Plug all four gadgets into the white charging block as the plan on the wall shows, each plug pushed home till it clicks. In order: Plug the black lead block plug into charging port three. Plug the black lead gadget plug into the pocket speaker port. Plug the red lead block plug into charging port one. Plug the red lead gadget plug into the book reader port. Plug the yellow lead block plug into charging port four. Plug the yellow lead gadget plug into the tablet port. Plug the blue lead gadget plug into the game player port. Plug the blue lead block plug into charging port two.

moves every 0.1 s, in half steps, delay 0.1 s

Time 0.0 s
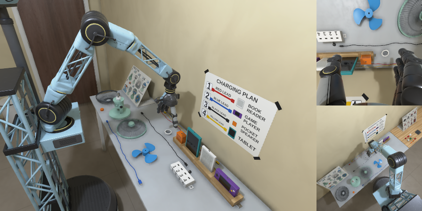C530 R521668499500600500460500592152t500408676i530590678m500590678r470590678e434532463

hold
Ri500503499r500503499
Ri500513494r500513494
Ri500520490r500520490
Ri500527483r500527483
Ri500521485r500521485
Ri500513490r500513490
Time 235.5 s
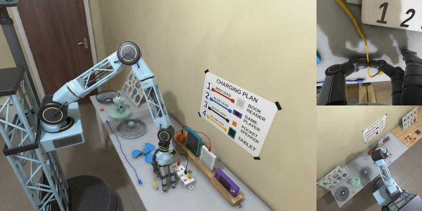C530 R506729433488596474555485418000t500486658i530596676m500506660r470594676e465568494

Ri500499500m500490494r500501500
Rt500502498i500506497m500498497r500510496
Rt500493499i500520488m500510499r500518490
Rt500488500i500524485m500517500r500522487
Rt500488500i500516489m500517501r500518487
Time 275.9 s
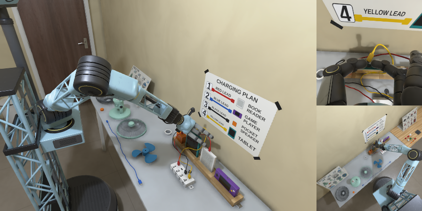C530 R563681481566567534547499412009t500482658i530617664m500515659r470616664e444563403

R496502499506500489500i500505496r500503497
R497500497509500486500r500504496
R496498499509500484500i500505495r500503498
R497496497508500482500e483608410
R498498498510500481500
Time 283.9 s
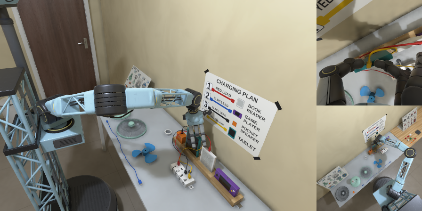C530 R563682481524595518500519402021t500477658i530625657m500521660r470624657e458584402

R498500500t500504500m500495500
Rt500503500m500495500
Rt500503500m500495500
Rt500500499i500499501m500498499
Rt500501497i500496504m500496497r500496503
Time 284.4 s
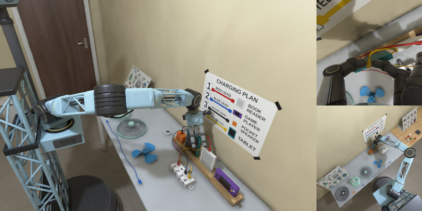C530 R563682481524595518500519402011t500481659i530625657m500515661r470624657e458584402

Rt500503497i500493506m500494496r500493506
Rt500504497i500493506m500494496r500492506
Rt500505498i500492506m500493497r500492506
R500498500t500507497i500492506m500490496r500492506
R500496500t500511495i500492506m500484492r500492505
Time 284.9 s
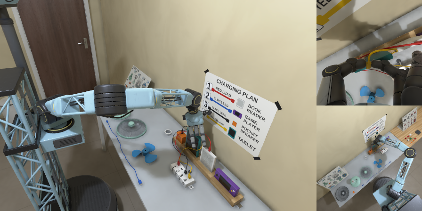C530 R563682481524595518500519402009t500481657i530616664m500513659r470615664e458584402

R500492500t500513493i500492505m500480489r500492505
R500488500i500492505r500492505
R500486500t500514492i500493504m500480488r500493504
R500488500i500493504r500492504
R500490500i500494503r500492504
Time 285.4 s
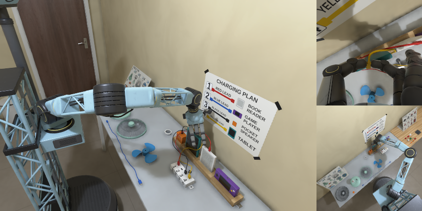C530 R563680481524595518500519402007t500482657i530604672m500513659r470603672e457583402

hold
Rt500513493i500496502r500496502
hold
Ri500497501r500498501
hold
Ri500498501
R500498500502500498500
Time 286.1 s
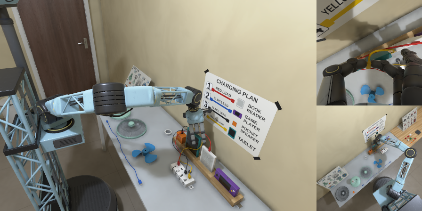C530 R563679481524595518500519402007t500482657i530596676m500513659r470595676e457582402

R498498500500498490500
R500496498500494480500
R499494496500492471500
R499494496501492465500
R497494497500492463500
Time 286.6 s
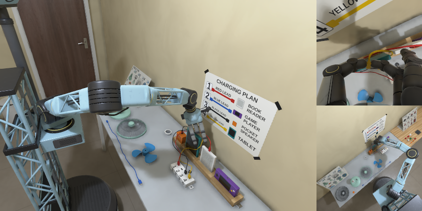C530 R564678481539590520507518402007t500482657i530595677m500513659r470594676e451577398

R496494499501490465500
R496496499502492471500m500479488e473454508
R498498498501494475500
R496498501499494476500
R494500499499494478500
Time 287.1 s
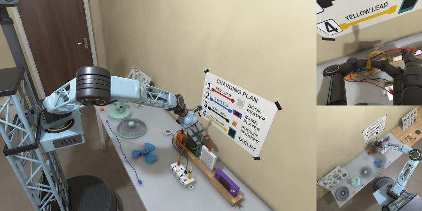C530 R564677480561576524519515403007t500482657i530595677m500513659r470594676e444567399

R495500497499494478500
R498500498501494477500
R500498498500494473500
R497498497500494469500e489604421
R497500497499494465500e489604429
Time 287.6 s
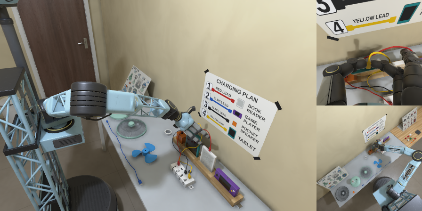C530 R563676480574561527528509404007t500482657i530595677m500513659r470594676e442584383

R498500498498494464500e489602439
R498500500499494467500e490592451
R498500498500494471500e489584459
R497502497501496477500
R498504498501498484500
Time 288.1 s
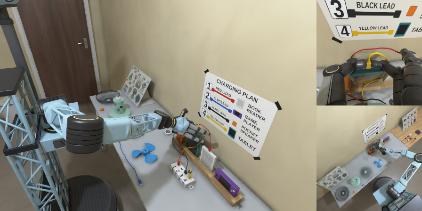C530 R562675480587539532535499406007t500482657i530595677m500513659r470594676e440606371

R500502500500500490500
hold
hold
hold
hold
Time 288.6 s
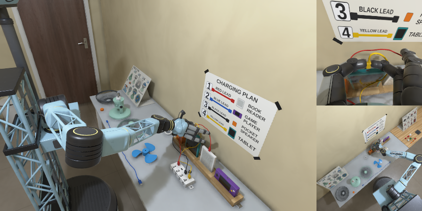C530 R562676480589534532535497406007t500482657i530595677m500513659r470594676e439611370

hold
hold
R498502500500498500500
R498504500500496500500
R498506500500496500500
R498506500500496500500
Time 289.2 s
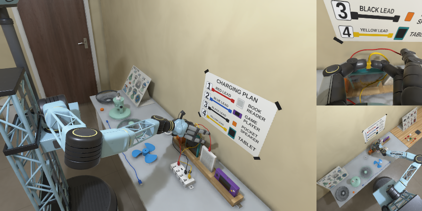C530 R562677480588534534537497407007t500482657i530595677m500513659r470594676e439612369

hold
hold
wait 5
R500502502
hold
R500502502
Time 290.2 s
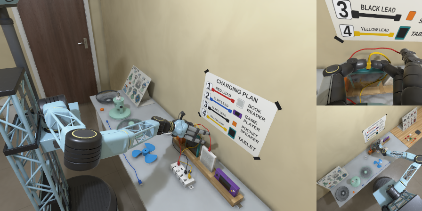C530 R562677480587534535538497408007t500482657i530595677m500513659r470594676e439613369

R500502502
hold
R502504500
hold
R500504500
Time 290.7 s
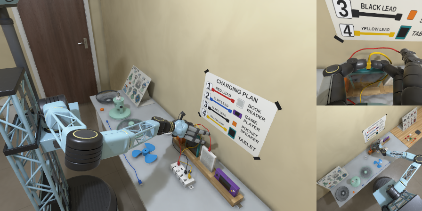C530 R562678480588534535538497407007t500482657i530595677m500513659r470594676e439613369

R500502502
R500502502
R500502500
hold
hold
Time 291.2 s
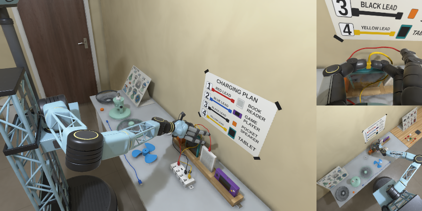C530 R562679480588534535538497407007t500482657i530595677m500513659r470594676e439614369

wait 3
R502500500
R502502500
hold
R500504502
hold
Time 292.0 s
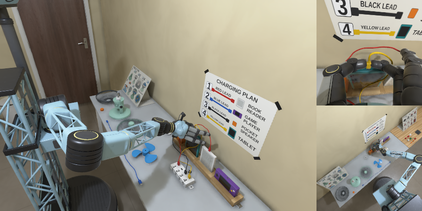C530 R563679480588534535538497408007t500482657i530595677m500513659r470594676e440614369

R500504500
R500504500
R500504500
hold
hold
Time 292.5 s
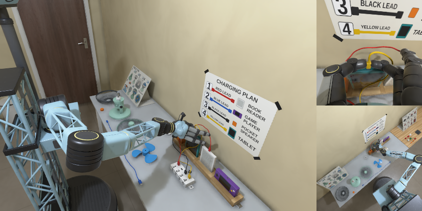C530 R563679481588534535538497408007t500482657i530595677m500513659r470594676e440615369

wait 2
R500504500t500516491m500475485
R500506500t500517490m500474483
hold
R502506498
R502508498
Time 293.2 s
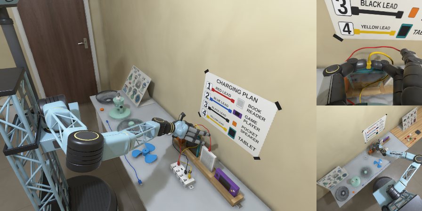C530 R563679481587534535538497408006t500483657i530595677m500513659r470594676e440615369

hold
R500510500
hold
R502510500
hold
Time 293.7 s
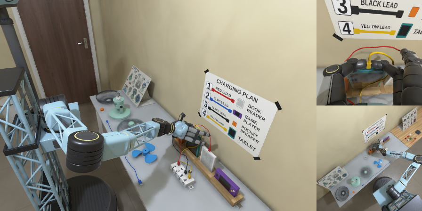C530 R563680481588534535538497408006t500483657i530595677m500513659r470594676e440615369

hold
R500510498
hold
hold
hold
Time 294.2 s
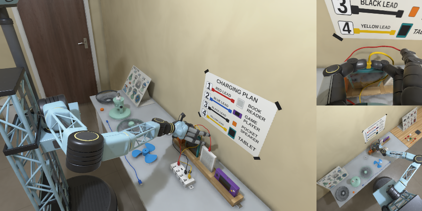C530 R563680480587534535538497408006t500483657i530595677m500513659r470594676e440615369

R502510500
hold
R502512500
R502514500
hold
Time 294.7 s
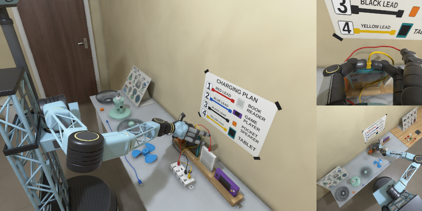C530 R563680481587534535538497408006t500483657i530595677m500513659r470594676e440615369

R502512500
R500510498
hold
hold
R502512500
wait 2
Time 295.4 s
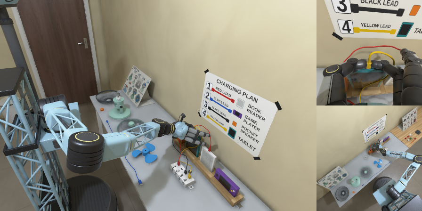C530 R563681481587534535538497408006t500483657i530595677m500513659r470594676e440616369

hold
hold
R500514500
hold
R500516500
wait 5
R502510500t500514492i500503498m500477486r500503499
R502506500t500506496i500514492m500489493r500513493
R502504500t500496501i500520489m500504500r500526484
R500502500t500492501i500521487m500510501r500521487
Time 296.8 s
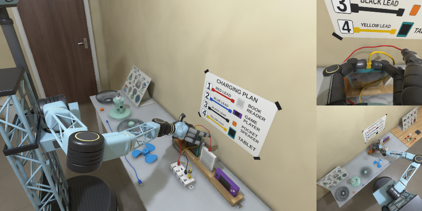C530 R563681481587534535538497408008t500482657i530603672m500513659r470603672e440615369

Rt500492502i500515489m500510502r500514490
R500500498t500494501r500508493
R493500495t500498500i500505495m500502500
R484500493i500505496
R469500490r500501499
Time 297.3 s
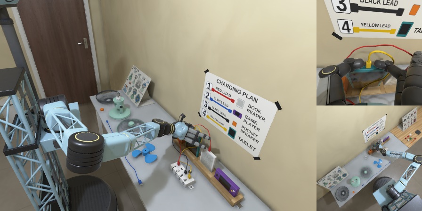C530 R562681480587534535538497407025t500475658i530621661m500523660r470624657e439616368

R458500486i500503497
R451500480i500504496
R448500478
R455500483e462510473
R467500489e471512480
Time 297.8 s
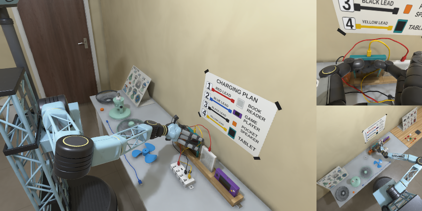C530 R550681475588534535538497407025t500475658i530621660m500523660r470624657e429616361

R482502494e486506491
Re495502497
hold
hold
hold
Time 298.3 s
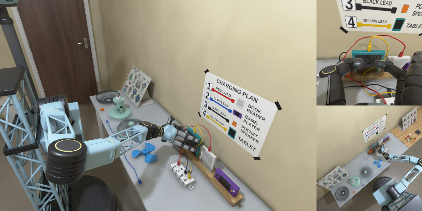C530 R546681474588534535538497407025t500475658i530622660m500523660r470624657e427617360

hold
R487498507506502507500
R472496514510504516500
R460492523514506526500
R454492526517506531500
R451492527517508533500
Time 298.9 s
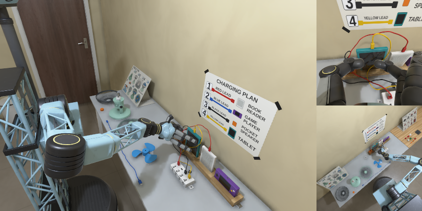C530 R540680477583542535534510407025t500475658i530622660m500523660r470624657e427606362

R449492527515510534500
R449492529515510534500
R447492532515510534500
R445494532513512534500
R444496532513512534500
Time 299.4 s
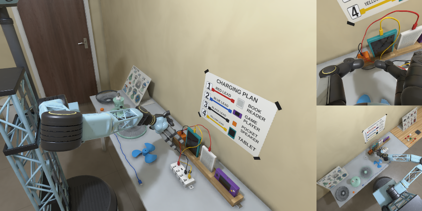C530 R525679485571561535518533407025t500475658i530622660m500523660r470624657e427585370

R442496533511512534500
R440496533511514534500
R437498538511516534500e500434547
R435502538509516535500e501442545
R431502541509516535500
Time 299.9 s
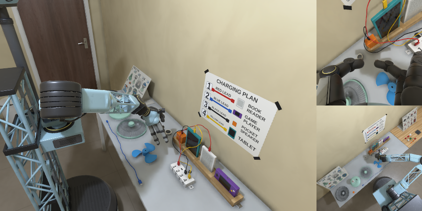C530 R508679494555576534492546411025t500475658i530622660m500523660r470624657e426568381

R428504544509516533500
R422506547507516533500
R416510548507518533500e519474539
R412512556505518534500e526486535
R409514554505518534500e530492537
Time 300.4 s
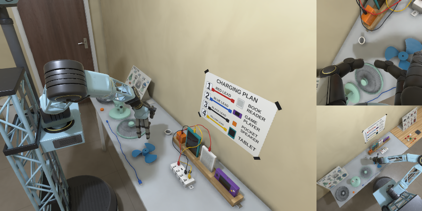C530 R487681506536587533463546419025t500475658i530622660m500523660r470624657e430559392

R406514557503518532500e537494539
R406514557503518532500e542498542
R406516557503518532500e544502546
R408516556500518531500e547504549
R410518558500518531500
